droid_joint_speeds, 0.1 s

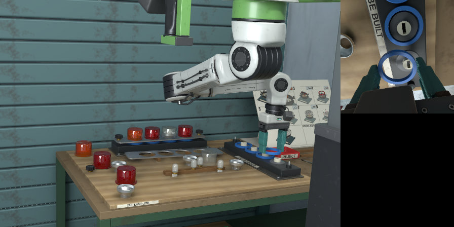R joints -16 70 96 126 -71 -97 -111, 538 -239 90, 0 1 -100, 2 -100 -1, 65. Torso joints 483. Base. Camera -745 737 511, 89 -41 -20, -41 -91 5

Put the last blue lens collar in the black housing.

[0.14, -0.08, 0.04, -0.10, 0.10, 0.02, -0.05, 0.37, 0.002, 0.000, 0.000, 0.00]
